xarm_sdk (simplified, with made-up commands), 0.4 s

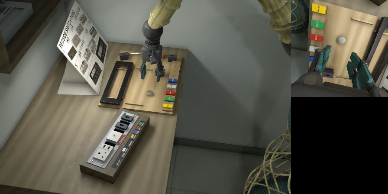R 550 -553 875, 1 0 -100, 81 -58 1, 58. Base. Camera 1052 649 1868, -28 -70 -65, -93 36 0
arm.set_servo_cartesian([549.6, -553.1, 874.7, 179.5, -0.5, 54.6])
arm.set_gripper_position(442)
base.move(0.0, 0.0, 0.0)

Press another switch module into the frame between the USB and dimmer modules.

arm.set_servo_cartesian([483.8, -621.2, 874.0, 179.8, 0.1, 57.9])
